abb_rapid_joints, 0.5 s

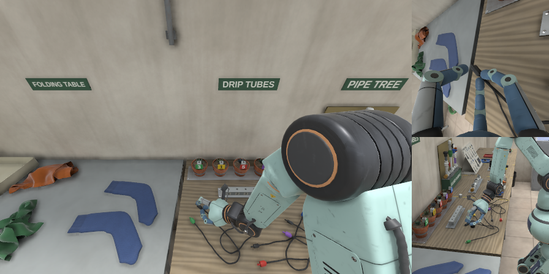R joints -13 25 139 138 42 -3, 413 219 927, 49 59 -65, -29 -59 -75, 20, tips 0 -34 147, 9 4 146, -9 4 146. Torso joints 282. Base. Camera 60 209 1550, 82 0 -58, 0 -100 0
MoveAbsJ [-12.8,24.8,138.9,137.7,41.5,-2.7], vmax, fine, tool0;
g_MoveTo 19.5;
Set_thumb [0.0,-33.9,146.7];
Set_index [8.8,4.1,146.3];
Set_middle [-8.8,4.1,146.2];
Set_torso [282.4];
Set_base [0.0,0.0,0.0];

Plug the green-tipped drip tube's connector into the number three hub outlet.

MoveAbsJ [-13.6,9.6,140.2,120.0,32.1,-2.2], vmax, fine, tool0;
g_MoveTo 4.5;
Set_thumb [0.0,-34.0,146.7];
Set_index [5.3,3.5,145.4];
Set_middle [-5.2,3.4,145.2];
Set_base [-0.2,0.1,0.0];
